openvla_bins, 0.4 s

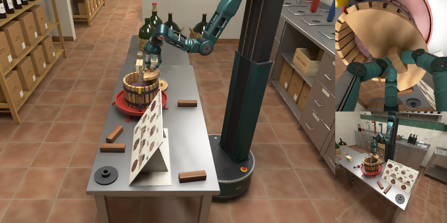R -103 -262 1594, -16 81 56, 50 55 -66, 8, tips 0 -5 152, 21 12 152, -6 4 152. Base. Camera 982, 2 -82 -57

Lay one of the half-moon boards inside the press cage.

114 143 138 127 129 127 0 128 128 128 128 128 128 128 128 128 128 128 128
